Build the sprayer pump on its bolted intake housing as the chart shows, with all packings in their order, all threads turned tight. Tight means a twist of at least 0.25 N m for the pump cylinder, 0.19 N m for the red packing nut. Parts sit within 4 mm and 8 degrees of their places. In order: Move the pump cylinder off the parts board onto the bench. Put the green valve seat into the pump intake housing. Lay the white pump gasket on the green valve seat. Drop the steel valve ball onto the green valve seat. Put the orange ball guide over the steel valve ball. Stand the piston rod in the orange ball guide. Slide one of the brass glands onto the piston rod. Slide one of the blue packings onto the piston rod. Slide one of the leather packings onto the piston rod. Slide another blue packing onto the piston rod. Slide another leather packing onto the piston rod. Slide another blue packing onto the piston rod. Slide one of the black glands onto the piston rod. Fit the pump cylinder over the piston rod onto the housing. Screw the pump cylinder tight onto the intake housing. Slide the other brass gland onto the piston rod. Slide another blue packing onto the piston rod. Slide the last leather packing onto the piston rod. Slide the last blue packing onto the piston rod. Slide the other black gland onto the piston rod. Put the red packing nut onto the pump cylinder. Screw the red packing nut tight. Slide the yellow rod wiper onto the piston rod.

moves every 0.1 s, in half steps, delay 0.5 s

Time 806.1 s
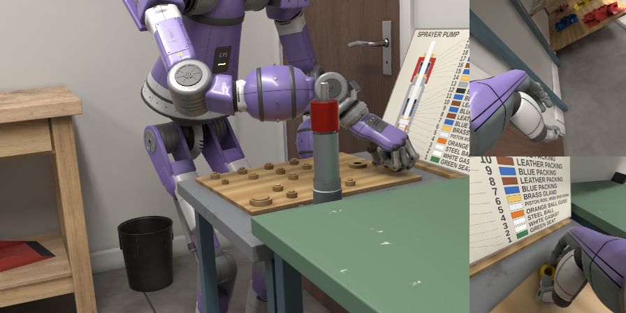C513 R577581566523594525574500433011t517527607i518564608m506544570r490541562e472534576 L566671677500600500439500579034t515478624i521428625m504429626r488428622e551551717

R451420434m500500497r500501498
R451420434
R451420434502498500500m500501498r500501499
R451420434
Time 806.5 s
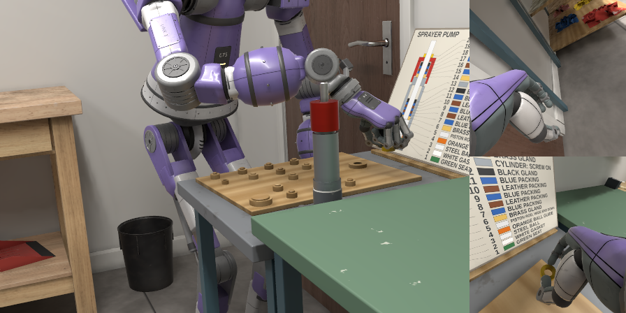C513 R570567557523594525574500433011t517527607i518564608m506544567r490541559e464527569 L566671677500600500439500579034t515478624i521428625m504429626r488428622e551551717

R451422436500498502500
R451420434
R450420430
R447428427
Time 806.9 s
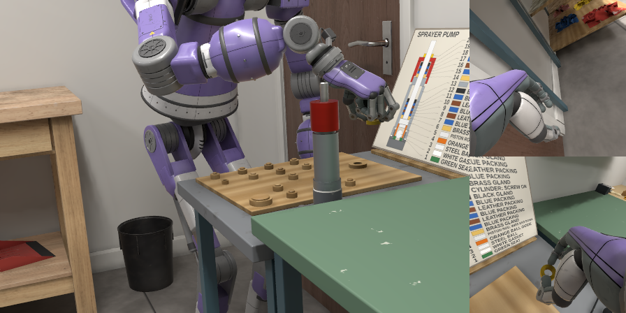C513 R559550543523594525574499433011t517527607i518564608m506544564r490542557e456517562 L566671677500600500439500579034t515478624i521428625m504429626r488428622e551551717

R442444422500498500500
R439470418
R438492416
R451510434
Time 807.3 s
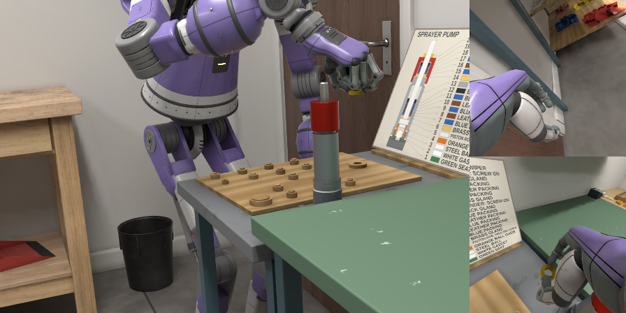C513 R549533529523594526575500434012t517527607i518564608m506545563r490543556e451508558 L566671677500600500439500579034t515478624i521428625m504429626r488428622e551551717

R466516453
R485512479
hold
R500500500
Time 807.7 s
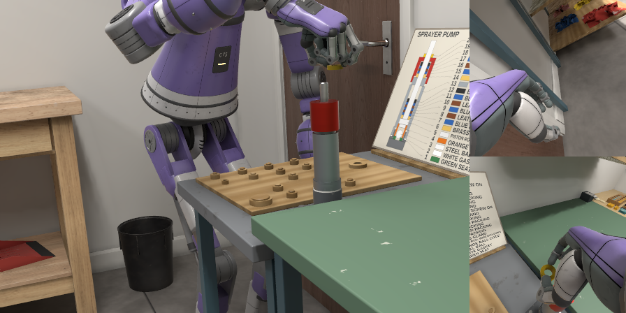C513 R536523512522594526576500435012t517527607i518564608m506545563r490543556e449502556 L566671677500600500439500579034t515478624i521428625m504429626r488428622e551551717

hold
R502500501
R509502510
R514502517e496500501
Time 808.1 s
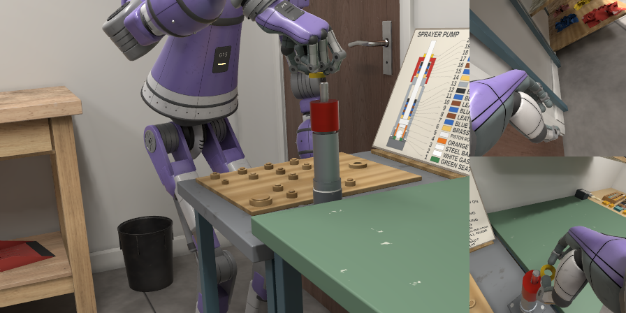C513 R530526504523594526576500435012t517527607i518564608m506545563r490543556e449502556 L566671677500600500439500579034t515478624i521428625m504429626r488428622e551551717

R515504519e496500501
R512506516
R506512509
R503514503
R500514500
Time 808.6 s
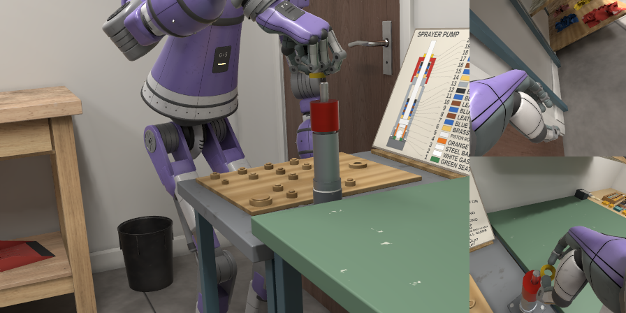C513 R531526506522594526576500435012t517527607i518564608m506545563r490543556e448502556 L566671677500600500439500579034t515478624i521428625m504429626r488428622e551551717

R500516500
R500524500
R500528500
R500526500
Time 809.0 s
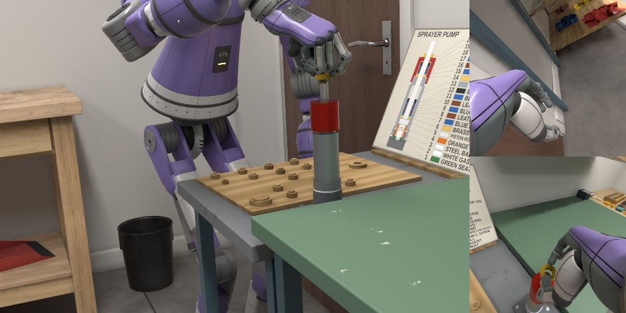C513 R533527508522594526576500435012t517527607i518564608m506545563r490543556e448503556 L566671677500600500439500579034t515478624i521428625m504429626r488428622e551551716

R500520500
R500512500
hold
hold
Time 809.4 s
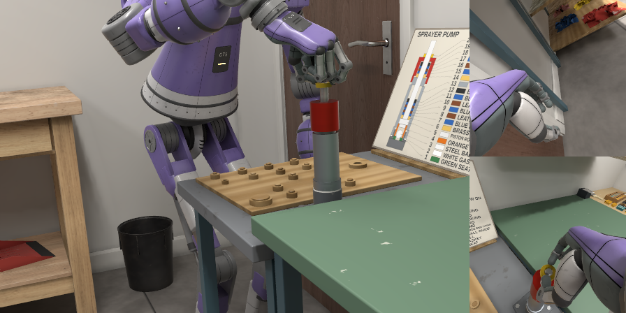C513 R533532508522594526576500435012t517527607i518564608m506545563r490543556e448505557 L566671677500600500439500579034t515478624i521428625m504429626r488428622e551551716

R500502500t500504498i501496498
R500504500t500501500i500499500
Rt500499500i500501500
R500500498t500498500i500502500
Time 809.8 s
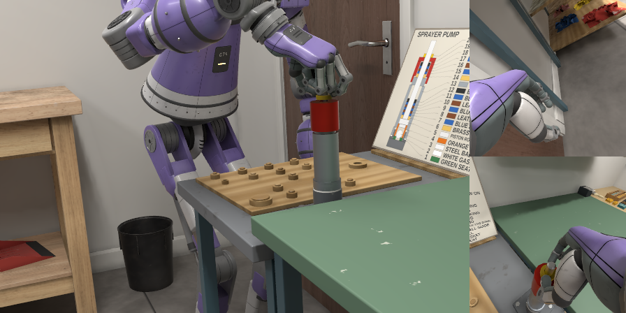C513 R533535508522594526576500435012t517527607i518564608m506545563r490543556e448506557 L566671677500600500439500579034t515478624i521428625m504429626r488428622e551551716

R494498491t500497500i500503500
R486496485t499494500i499507500m500499504r500499503
R471490482m500500506r500498506
R458482488t499497499i499505499m500500506r500498507
R445474518m500500506r500499506
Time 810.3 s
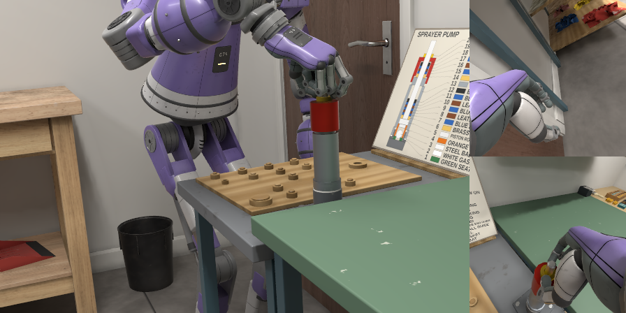C513 R533536508522594526576500435012t517527607i518564608m506545563r490543556e448506557 L566671677500600500439500579034t515478624i521428625m504429626r488428622e551551716

R438470550m500499505
R436468567r500500502
R437468569m500500502e404478521
R437468569r500500501
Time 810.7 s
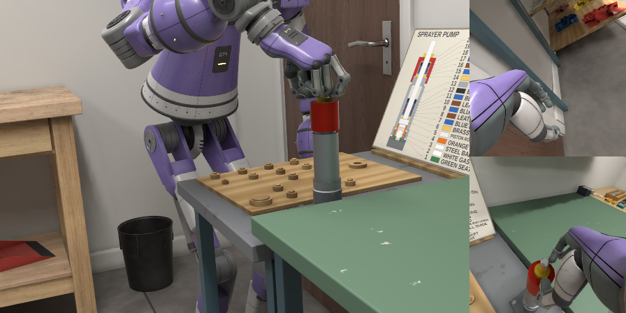C513 R528534505522594526576500435022t516521607i517572608m506544568r490541562e445505557 L566671677500600500439500579034t515478624i521428625m504429626r488428622e551551716

R440470566
R451476553502498500500
R468484537
R484492518
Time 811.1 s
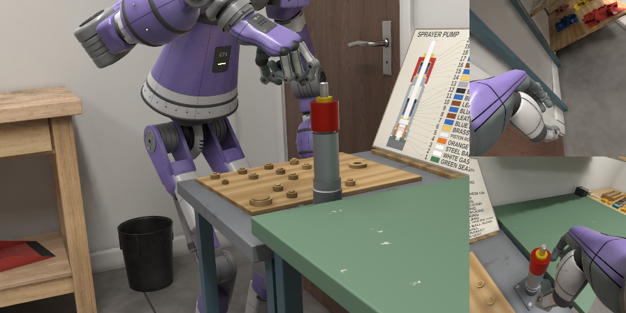C513 R515527517523594525576499434022t516521606i517573608m506543573r490540565e426503561 L566671677500600500439500579034t515478624i521428625m504429626r488428622e551551717

hold
hold
hold
hold
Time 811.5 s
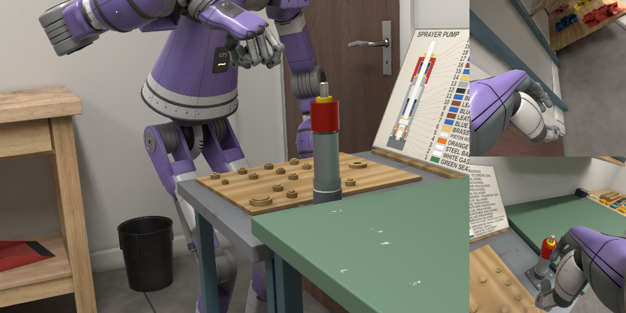C513 R505522528523594525576499435022t516521606i517573608m506544574r490540566e412497566 L566671677500600500439500579034t515478624i521428625m504429626r488428622e551551717

hold
hold
hold
hold
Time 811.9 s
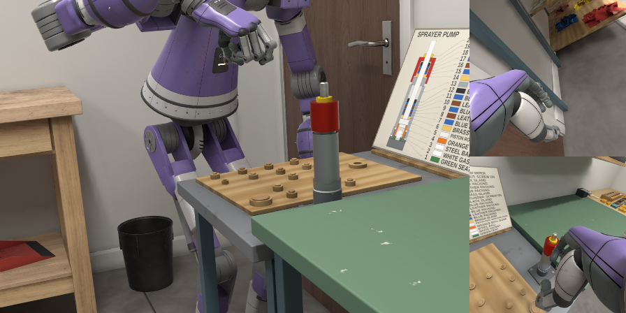C513 R504522529522594526576500435022t516521606i517573608m506544574r490540566e411496567 L566671677500600500439500579034t515478624i521428625m504429626r488428622e551551717

hold
hold
hold
hold
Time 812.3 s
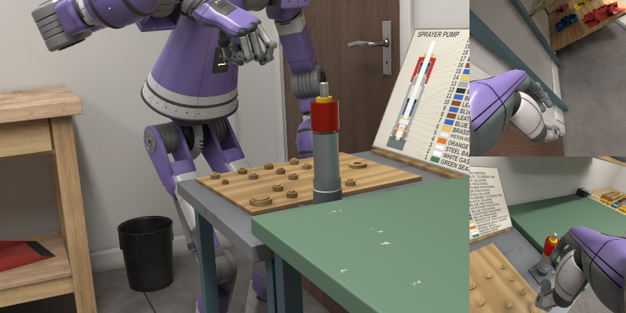C513 R504522529522594526576500435022t516521606i517573608m506544574r490540566e411496567 L566671677500600500439500579034t515478624i521428625m504429626r488428622e551551717

hold
hold
hold
hold
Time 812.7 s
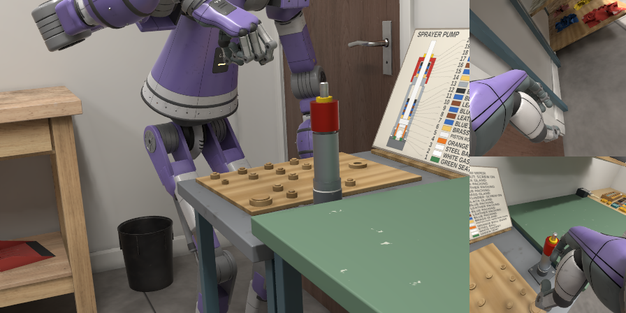C513 R504522529522594526576500435022t516521606i517573608m506544574r490540566e411496567 L566671677500600500439500579034t515478624i521428625m504429626r488428622e551551717

done
